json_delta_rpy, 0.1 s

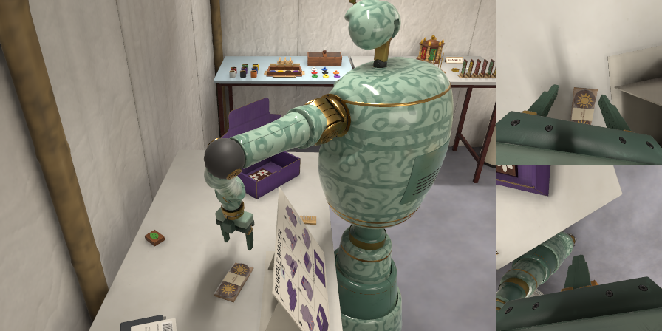R 337 -236 183, -1 1 -100, 48 -88 -1, 0. L 192 419 84, 0 -9 -100, -93 -35 3, 76. Base. Camera -644 1021 982, 68 -53 -51, -63 -78 -3

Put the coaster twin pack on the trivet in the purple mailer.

{"left": {"position": {"x": -15.8, "y": 15.5, "z": -4.2}, "rotation": {"roll": 1.3, "pitch": 0.0, "yaw": 1.5}}}
